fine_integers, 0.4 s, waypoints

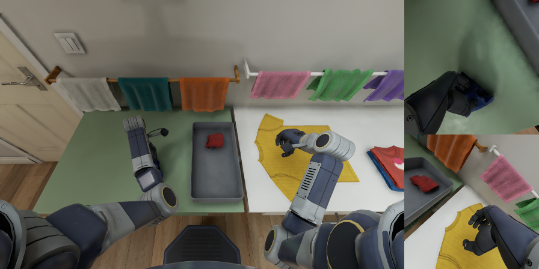R 443 -324 972, 0 0 -100, 100 9 0, 37, tips 15 21 124, 21 73 125, 4 73 125, -13 73 122, -28 76 109. L 416 225 848, -71 -8 -70, -69 -7 72, 8, tips 16 -38 123, 21 -60 125, 4 -61 124, -13 -57 122, -28 -58 109. Base. Head 0 55. Camera 106 -1 1559, 57 0 -82, 0 -100 0
44298,-32446,97232,-21228,-23153,12,3687,1476,2087,12439,2119,7294,12519,393,7256,12514,-1265,7311,12175,-2768,7556,10930,41633,22507,84846,18294,-16393,-6883,755,1612,-3812,12273,2078,-6034,12485,435,-6101,12431,-1280,-5704,12215,-2758,-5835,10919,0,0,0,-5,9607

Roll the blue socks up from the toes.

44300,-32439,97237,-21230,-23153,7,3712,1487,2077,12441,2113,7224,12515,396,7262,12510,-1262,7317,12172,-2757,7502,10929,42160,22483,84933,19772,-17721,-5338,422,1521,-3676,12286,2131,-6039,12402,423,-6188,12459,-1281,-6204,12216,-2758,-6335,10919,0,6,-1,0,9607
